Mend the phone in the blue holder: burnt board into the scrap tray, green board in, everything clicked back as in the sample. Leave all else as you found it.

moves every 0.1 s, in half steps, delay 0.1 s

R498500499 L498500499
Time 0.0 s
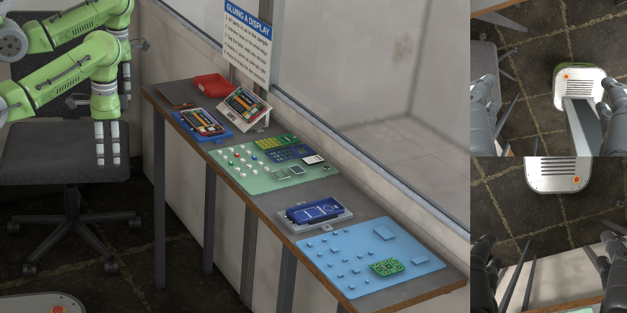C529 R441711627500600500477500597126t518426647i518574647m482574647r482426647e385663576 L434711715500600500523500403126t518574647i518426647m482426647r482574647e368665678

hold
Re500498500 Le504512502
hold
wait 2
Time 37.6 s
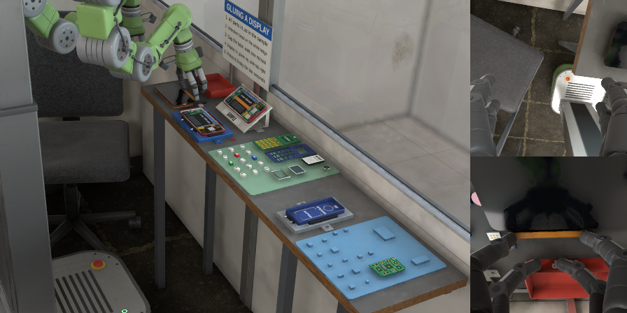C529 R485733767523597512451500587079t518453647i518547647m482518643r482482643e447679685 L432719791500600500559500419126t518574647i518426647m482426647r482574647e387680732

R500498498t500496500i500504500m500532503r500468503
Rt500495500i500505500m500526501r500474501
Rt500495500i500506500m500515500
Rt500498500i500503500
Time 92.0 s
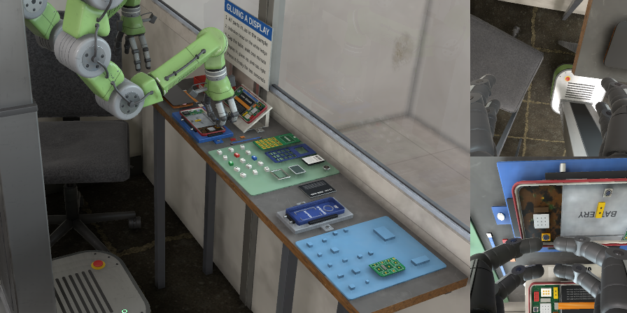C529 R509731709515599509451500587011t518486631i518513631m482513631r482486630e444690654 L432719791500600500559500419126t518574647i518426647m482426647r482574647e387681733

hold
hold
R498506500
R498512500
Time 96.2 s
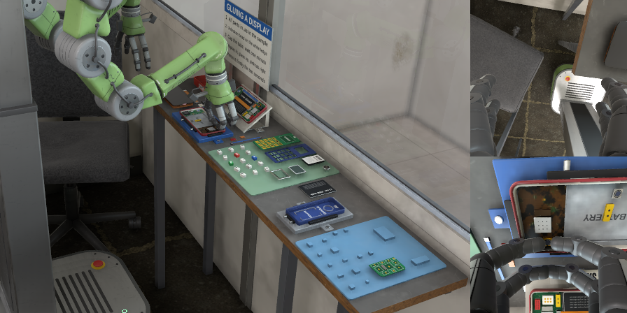C529 R509734709515599508452500587005t518489631i518510631m482505629r482494628e444690654 L432719791500600500559500419126t518574647i518426647m482426647r482574647e387681733

hold
R500488498t500515490i500478484m500483488r500516489
R503480497t500513492i500480487m500485490r500514491
R500492498t500512492i500481487m500487491r500513492
R496510499t500511492i500483488m500488492r500512493
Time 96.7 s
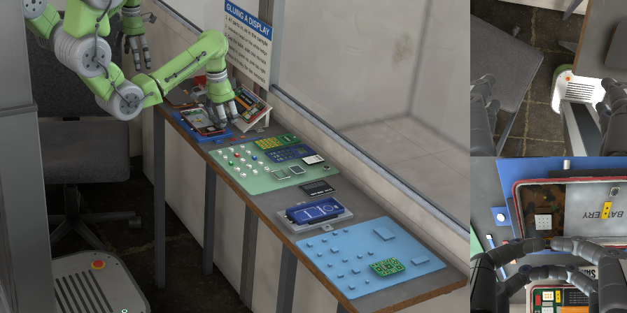C529 R510732709515599508452500587005t518489631i518510632m482505629r482494629e444690654 L432719791500600500559500419126t518574647i518426647m482426647r482574647e387681733

Rt500511493i500484489m500489493r500511493
R498502500t500510493r500510494
Ri500485490m500490493
hold
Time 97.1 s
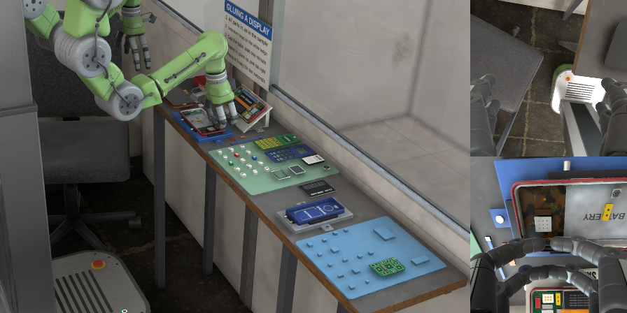C529 R509734709515599508452500587005t518489631i518510632m482505629r482494629e444690654 L432719791500600500559500419126t518574647i518426647m482426647r482574647e387681733

Rt500507495i500488493m500492495r500507496
Rt500503499i500496498m500497499r500503499
Rt500499500i500501500m500500501r500499500
Rt500498500m500501500r500499500
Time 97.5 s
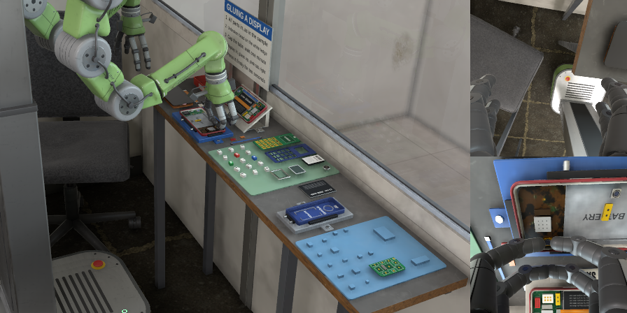C529 R509734709515599508452500587005t518489631i518510632m482505629r482494629e444690654 L432719791500600500559500419126t518574647i518426647m482426647r482574647e387681733

Rt500497500i500503500m500502499r500499499
Rt500497500i500504500m500505500r500496500
Rt500499499i500502499m500505500
Rm500505501r500496501
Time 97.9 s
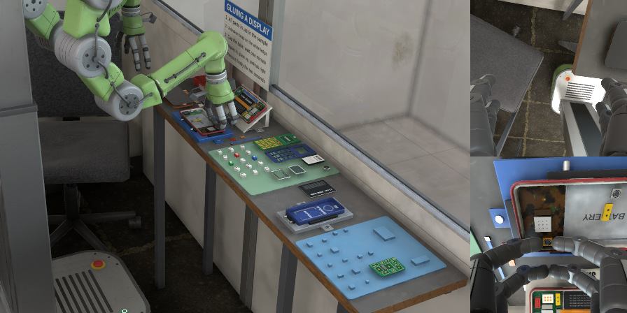C529 R509734709515599508452500587011t518486631i518513632m482509630r482491629e444690654 L432719791500600500559500419126t518574647i518426647m482426647r482574647e387681733

Rt500505499i500496499m500498501r500502501
R500502498t500506500i500495500m500496501r500504501
Rt500506500i500495500m500495500
R498502500t501500500i500499500m500495500r500505500
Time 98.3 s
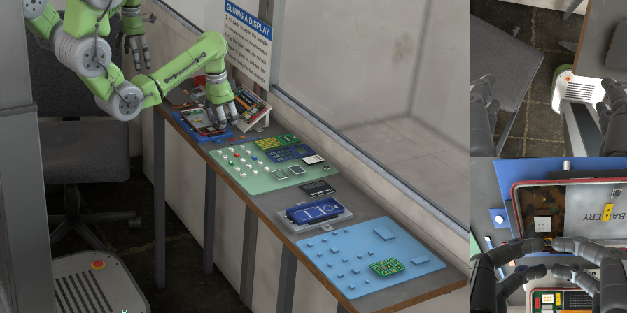C529 R509734709515599508452501587006t518490631i518511631m482510631r482491630e444690654 L432719791500600500559500419126t518574647i518426647m482426647r482574647e387681733

Rt500501499i500497498m500498499r500501499
R498500500t500504497i500493496m500495497r500505497
R499494498i500494497m500496497r500504497
R499488498t500505497i500493496m500495497r500505497
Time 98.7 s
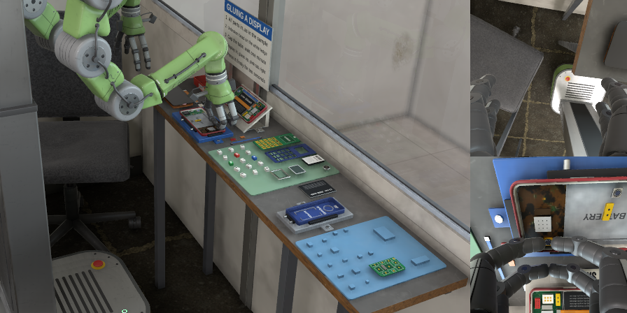C529 R509734709515599508452500587005t518489631i518511631m482506630r482493630e444690654 L432719791500600500559500419126t518574647i518426647m482426647r482574647e387681733

R498484500i500492496m500495497r500505497
R498488500t500506496i500491495m500494496
Ri500490495r500506496
Rt500507496i500489494m500493496r500507496
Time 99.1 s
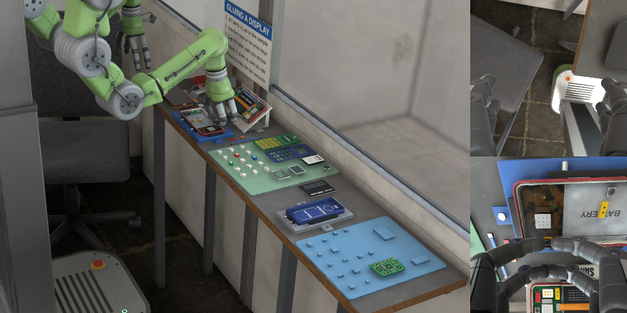C529 R509732709515599508452500587005t518490631i518511631m482506630r482494629e444690654 L432719791500600500559500419126t518574647i518426647m482426647r482574647e387681733

hold
R498498500t500508495i500488493m500492495r500508495
R490496508
R481492518
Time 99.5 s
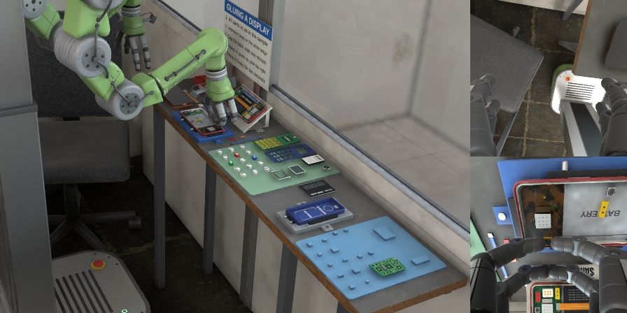C529 R509731709515599508452501587005t518490631i518511631m482506629r482494629e444690655 L432719791500600500559500419126t518574647i518426647m482426647r482574647e387681733

R470494529
R464498536
R461500540
R464502536
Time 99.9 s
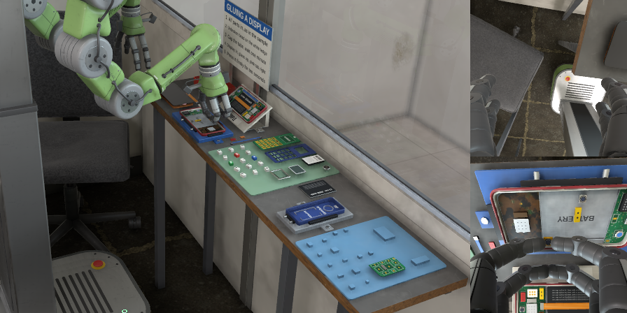C529 R503731716515599508452501587005t518490631i518511631m482506629r482494629e444690656 L432719791500600500559500419126t518574647i518426647m482426647r482574647e387681733

R478510523
R490518508
R496518501
R498510500t500506496i500491495m500494496r500506496
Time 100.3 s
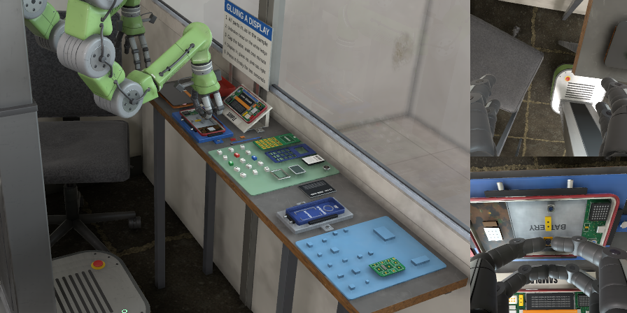C529 R499733721515599507452501588005t518490631i518511631m482506629r482494629e443690657 L432719791500600500559500419126t518574647i518426647m482426647r482574647e387681733

Rt500502499i500497499m500498499r500502499
R500498498t500499500i500501500m500501500r500499500
Rt500498500
Rt500497500i500503500m500502500r500498500
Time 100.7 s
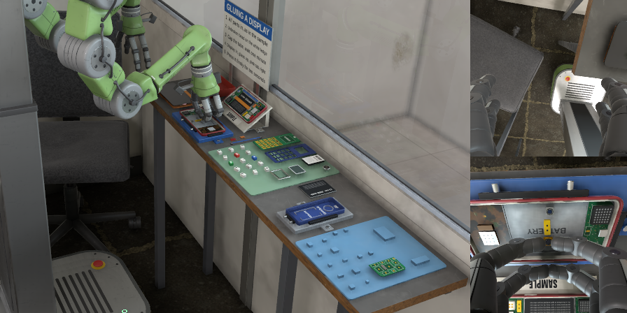C529 R499734721515599508452501587006t518489631i518511631m482507630r482493630e443691657 L432719791500600500559500419126t518574647i518426647m482426647r482574647e387681733

Rt500497500i500503500m500505500r500495500
Rm500506501r500495501
Rr500496501
hold
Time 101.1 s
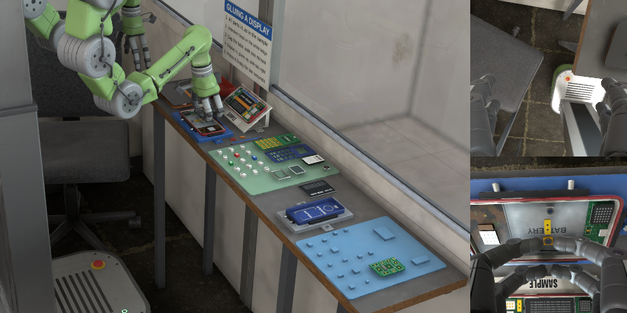C529 R499734721515599508452500587012t518486631i518514631m482512630r482488630e443691657 L432719791500600500559500419126t518574647i518426647m482426647r482574647e387681733

R499496498i500500499
R499486498r500499500
R499476498t500501499
R502464492
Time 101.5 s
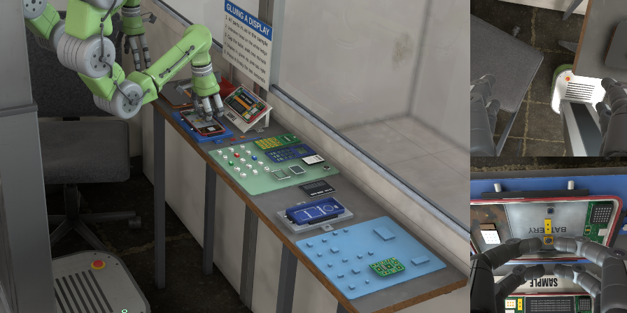C529 R499733721515599508451501587012t518486631i518514631m482513631r482487630e443690657 L432719791500600500559500419126t518574647i518426647m482426647r482574647e387681733

R504456483e500482498 Le500502500
R508462477
R508476477
R504490484
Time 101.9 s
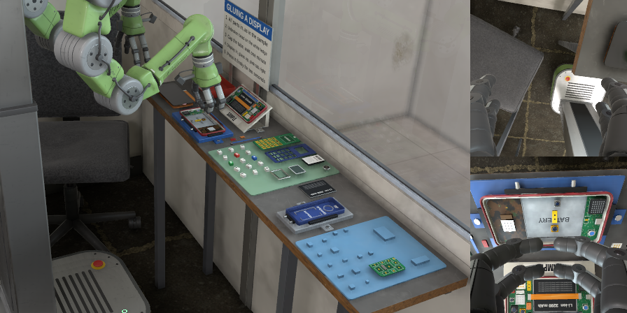C529 R500725718515598508451500587011t518487630i518514630m482513631r482487630e444687656 L432719791500600500559500419126t518574647i518426647m482426647r482574647e387681733

hold
hold
hold
Rt500500501i500500501r500499501
Rt500493507i500507507m500507507r500493507
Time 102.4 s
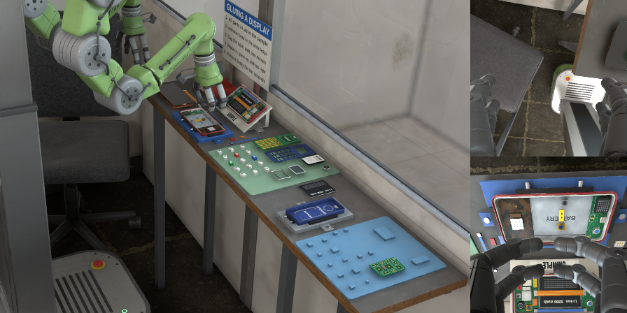C529 R500724716515599508452500587011t518487630i518514631m482513631r482487630e443687656 L432719791500600500559500419126t518574647i518426647m482426647r482574647e387681733

Rt500475515i500525516m500526516r500475516
Rt500456516i500541516m500541516r500459516
Rt500451509i500547509m500547509r500453509
Rt500465501i500537501m500538501r500462501
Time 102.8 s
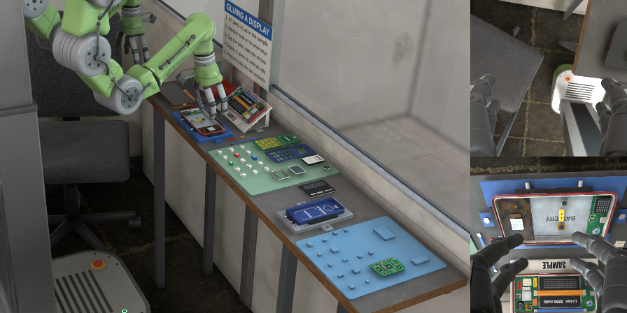C529 R500724716515599508452500587077t518452648i518545648m482545648r482455648e443687656 L432719791500600500559500419126t518574647i518426647m482426647r482574647e387681733

Rt500482498
hold
Rm500502499r500498499
R499498496t500506500i500498500m500497500r500503500
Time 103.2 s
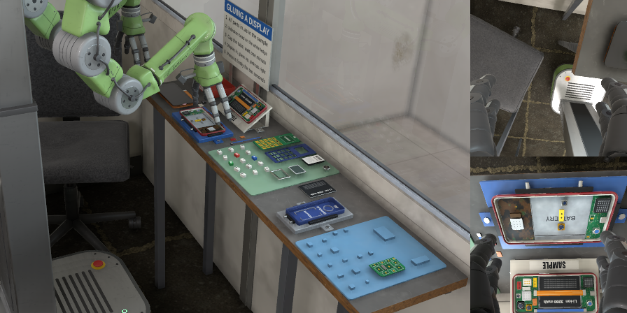C529 R500724716515599508452501587126t518426647i518573647m482574647r482426647e443687656 L432719791500600500559500419126t518574647i518426647m482426647r482574647e387681733

R504498484t500513500i500492500m500491500r500509500
R509496471i500489499m500489499r500511499
R514498460t500509499i500490499m500490499r500510499
R515504456t500506499i500490499m500490499r500510499
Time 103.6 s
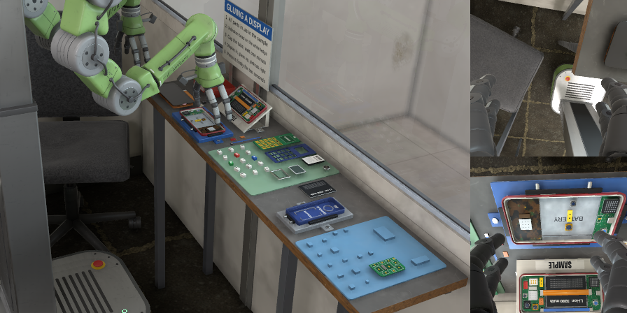C529 R502723712515599508451500587109t518438647i518563647m482563647r482437647e443687655 L432719791500600500559500419126t518574647i518426647m482426647r482574647e387681733

R511514464t500505500i500489500m500488500r500512500
R508520475t500504500i500488500m500488500r500512500
R503512488t500505500i500488500m500487500r500513500
Rt500507500i500488500m500488500r500512500
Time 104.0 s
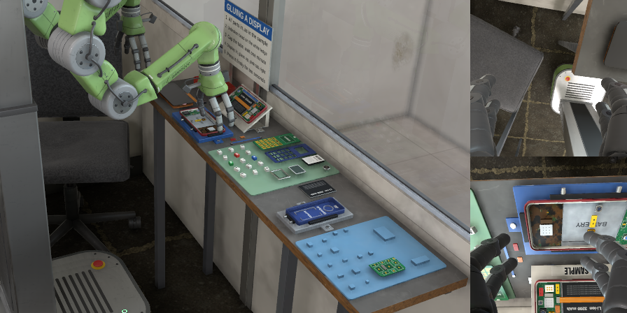C529 R505727706515599508451500587089t518445647i518550647m482550646r482450646e441688651 L432719790500600500559500419126t518574647i518426647m482426647r482574647e387681733

Rt500508500i500488500m500488500r500512500
Rt500509500i500488500m500488500r500512500
Rt500509500i500488500m500488500r500512500
Rt500509500i500488500m500488500r500512500
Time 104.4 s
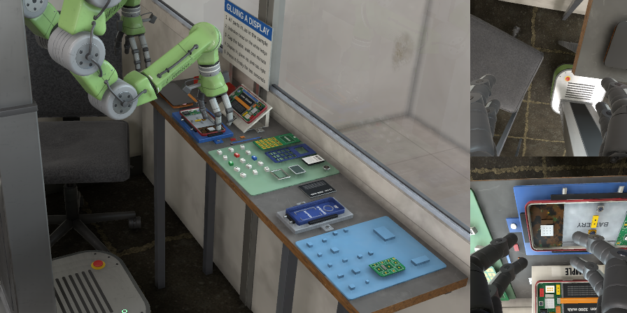C529 R504727706515599508451500587065t518455647i518536647m482535646r482465646e441688651 L432719791500600500559500419126t518574647i518426647m482426647r482574647e387681733

Rt500510500i500488500m500488500r500512500
Rt500512500i500488500m500488500r500512500
Rt500512500i500488500m500488500r500512500
Rt500512500i500494500m500495500r500505500
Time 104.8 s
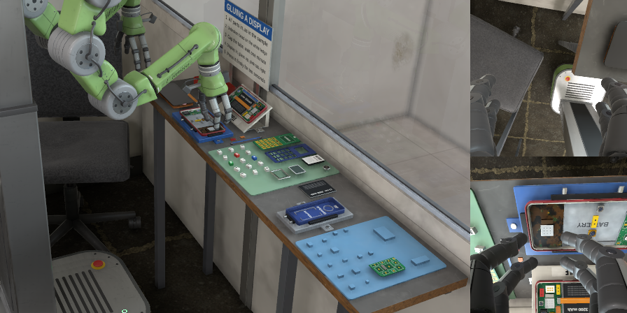C529 R504727706515599508452500587034t518470647i518520647m482519647r482481647e441688651 L432719791500600500559500419126t518574647i518426647m482426647r482574647e387681733

Rt500513500i500494500m500495500r500505500
Rt500512500i500496500m500496500r500504500
Rt500502499i500493498m500493498r500507498
Rt500500499i500499500m500499500r500501500
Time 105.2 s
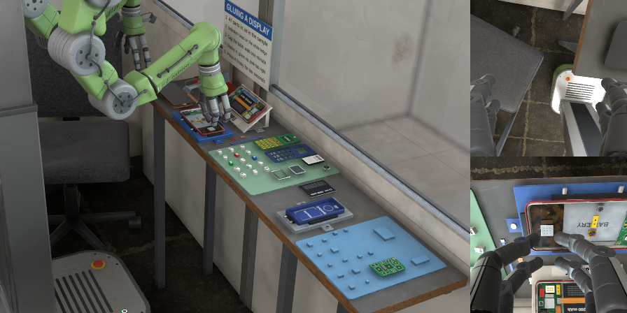C529 R504727706515599508452500587014t518484647i518513647m482514646r482487646e441688651 L432719791500600500559500419126t518574647i518426647m482426647r482574647e387681733

R499500498t500502499i500498499m500498499r500502499
R500502498t500511497i500489496m500490496r500510496
R500502498t500520492i500475487m500476488r500524488
R499502498t500525487i500467478m500467479r500533479
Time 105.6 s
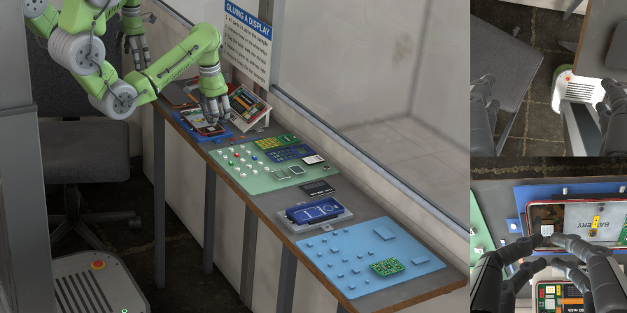C529 R505727706515599508452500587001t518490644i518507644m482507644r482493644e441688651 L432719791500600500559500419126t518574647i518426647m482426647r482574647e387681733

R498502500t500497502i500504502m500502502r500498502
R498504500t500493504i500511505m500509504r500491504
Rt500493503i500512504m500509503r500491503
R499502498i500508503
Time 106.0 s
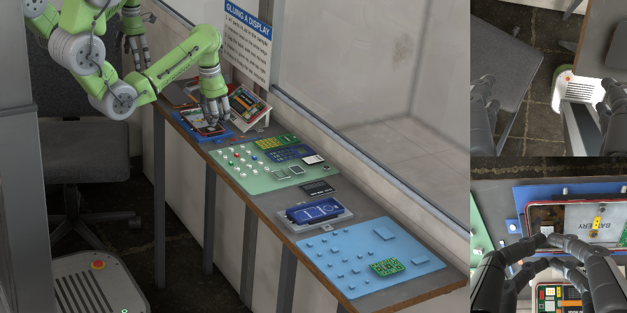C529 R505728706515599508452501587005t518488646i518509645m482510646r482490646e441689651 L432719791500600500559500419126t518574647i518426647m482426647r482574647e387681733

R499502498t500499500i500503501
R499502498
R498502500
R498502500t500501500m500499500r500501500
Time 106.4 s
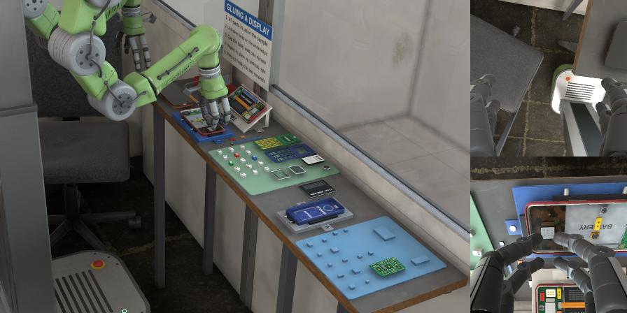C529 R505729705515599508452501587013t518486647i518514647m482514646r482486646e440689651 L432719791500600500559500419126t518574647i518426647m482426647r482574647e387681733

R499504498
R500506498
R500506498
R499506498
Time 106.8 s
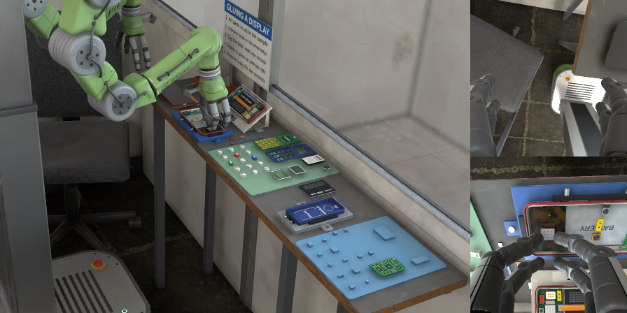C529 R505730706515599508451500587012t518487646i518514647m482513646r482487646e440689651 L432719791500600500559500419126t518574647i518426647m482426647r482574647e387681733

R497504497
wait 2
Rt500503500i500497500m500498500r500502500
Rt500505500i500495500m500496500r500504500
Rt500505500
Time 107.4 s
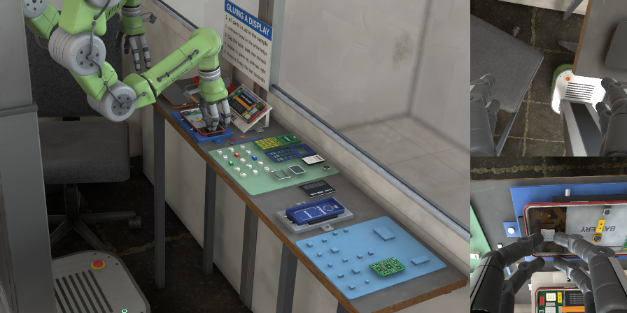C529 R505730705515599508452500588010t518487647i518513647m482513646r482487646e440689651 L432719791500600500559500419126t518574647i518426647m482426647r482574647e387681733

Rt500505500i500495500m500496500r500504500
Rt500505500i500494500m500496500r500504500
R498504500t500505500m500496501r500504501
Rt500501499i500493499m500496500r500504500
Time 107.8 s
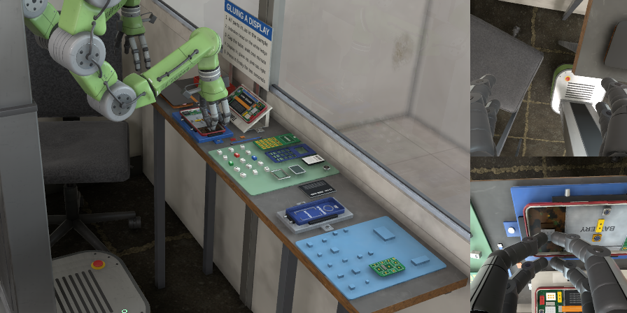C529 R505730705515599508452500587003t518492647i518510648m482508646r482492646e440689651 L431719791500600500559500419126t518574647i518426647m482426647r482574647e387681733

Rt500513493i500481490m500484492r500516492
R499506498t500524485i500466478m500470479r500530479
Rt500532479i500458468m500462470r500538470
hold
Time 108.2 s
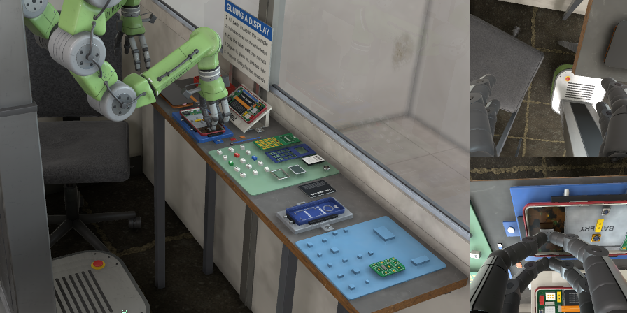C529 R505730706515599508452500587002t518492647i518509647m482505645r482495645e440689651 L431719791500600500559500419126t518574647i518426647m482426647r482574647e387681733

hold
Rm500464472r500536472
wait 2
R499500498
R499492498
R499484498
R499478498
R498486500t500527484i500464475m500470479r500530479
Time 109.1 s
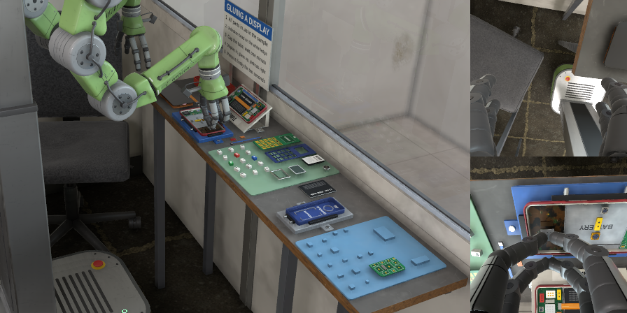C529 R505729705515599508452500587002t518492647i518509647m482505645r482495645e440689651 L432719791500600500559500419126t518574647i518426647m482426647r482574647e387681733

Rt500521489i500472483m500478487r500522487
Rt500517492i500478488m500483491r500517491
hold
R496500499t500515493i500479489m500484492r500516492
